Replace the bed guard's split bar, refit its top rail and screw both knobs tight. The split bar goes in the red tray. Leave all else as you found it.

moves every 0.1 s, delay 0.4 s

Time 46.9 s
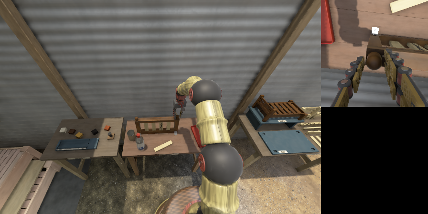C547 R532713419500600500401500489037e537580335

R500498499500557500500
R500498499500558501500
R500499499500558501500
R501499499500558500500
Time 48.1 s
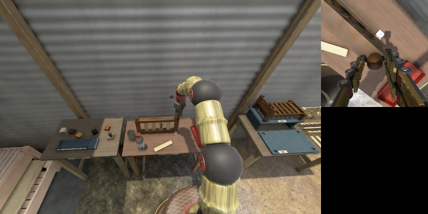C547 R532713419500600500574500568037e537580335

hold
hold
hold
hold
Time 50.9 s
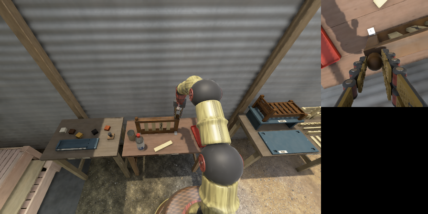C547 R532712419500600500401500515026e537579335

hold
hold
R501493499500499500500
R501488498500497500500
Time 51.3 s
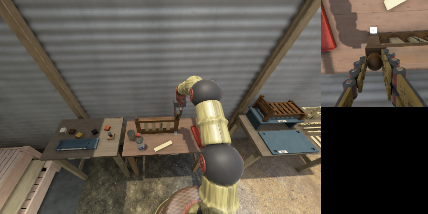C547 R532712419500600500400500495026e537579335

R502484494500495500500
R505485487500494500500
R509489476500492500500
R513494465500490500500
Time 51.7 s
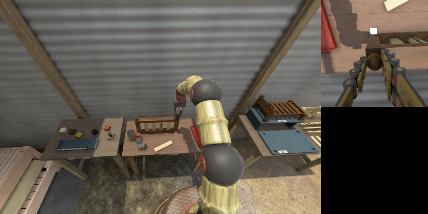C547 R532711419500600500400500494026e537579334

R515501457500488500500
R516507457500486500500
R513520464499485500500
R510532475499485499500
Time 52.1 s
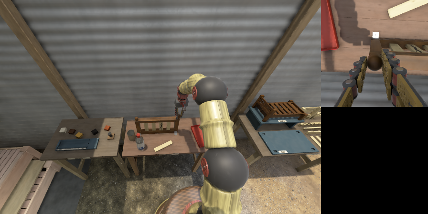C547 R535706412500600500401500483026e538573330

R506544486499485499500
R503551493500486500500
R502553496501486500500
R502553496501486500500
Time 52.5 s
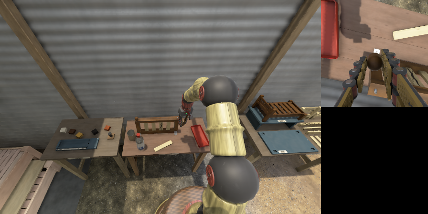C547 R540712397499600500407499464026e541567323

R502552496501486500500
R502551496501487500500
R502546497501488500500
R501539497501489500500
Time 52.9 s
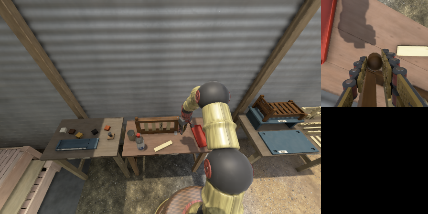C547 R542731394500600499415499447026e542578330

R501530498501492500500
R501522498501494500500
R501516499
R500513499
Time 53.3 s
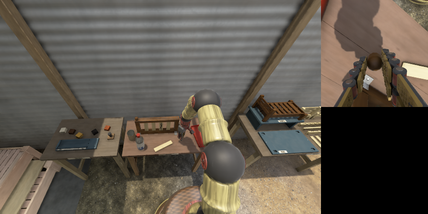C547 R543755393500600499428499431026e542594339

R500510499
R500507499
R500505499
hold
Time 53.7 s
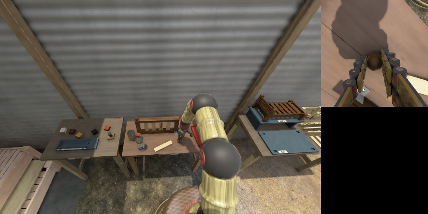C547 R543765392500600500433499425026e543602343

hold
R500505499500500500516
hold
hold
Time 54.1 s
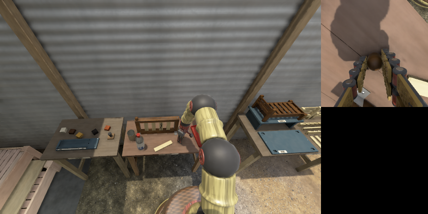C547 R543766394500600500433500426026e543604345

hold
hold
R500503498
R500499498
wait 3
